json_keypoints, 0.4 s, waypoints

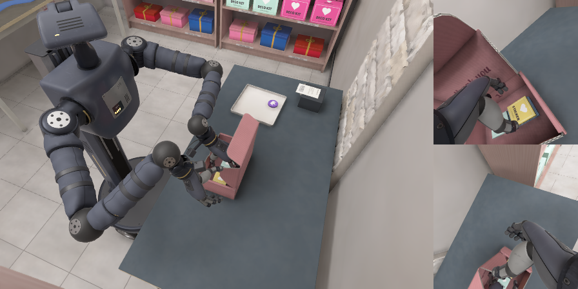R 602 -183 251, 47 69 -56, 23 -70 -67, 81, tips 15 -1 124, 21 95 125, 4 95 125, -13 94 122, -28 95 107. L 565 -27 96, 2 0 -100, -100 1 -2, 72, tips 15 -3 124, 24 -90 125, 7 -90 125, -10 -41 66, -21 -39 60. Base. Camera 733 -561 987, -21 57 -80, 93 36 1
{"right": {"points": [546.1, -265.4, 318.4, 590.4, -147.7, 285.1, 613.9, -218.6, 217.7], "thumb": [15.2, -0.8, 124.3], "index": [21.1, 94.6, 125.1], "middle": [3.6, 95.0, 125.3], "ring": [-12.8, 94.2, 121.9], "little": [-27.7, 95.3, 106.9]}, "left": {"points": [561.7, -27.5, 215.5, 518.7, -26.9, 94.5, 610.4, -28.1, 96.6], "thumb": [14.6, -3.1, 124.1], "index": [23.9, -89.6, 125.0], "middle": [6.5, -90.0, 125.2], "ring": [-10.0, -40.6, 65.9], "little": [-21.1, -39.1, 59.7]}, "base": [0.0, 0.0, 0.000]}

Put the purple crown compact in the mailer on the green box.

{"right": {"points": [546.7, -265.8, 318.1, 590.0, -147.8, 284.7, 614.1, -218.4, 217.4], "thumb": [15.5, -1.0, 124.4], "index": [21.1, 93.8, 124.8], "middle": [3.6, 94.9, 125.2], "ring": [-13.9, 93.4, 122.0], "little": [-27.6, 95.3, 107.0]}, "left": {"points": [561.4, -26.9, 223.8, 517.8, -26.6, 102.9, 609.8, -27.9, 104.7], "thumb": [14.7, -2.6, 124.1], "index": [23.9, -89.8, 125.0], "middle": [6.5, -90.4, 125.2], "ring": [-10.0, -40.8, 65.2], "little": [-21.6, -38.8, 59.5]}, "base": [0.2, 0.0, 0.001]}
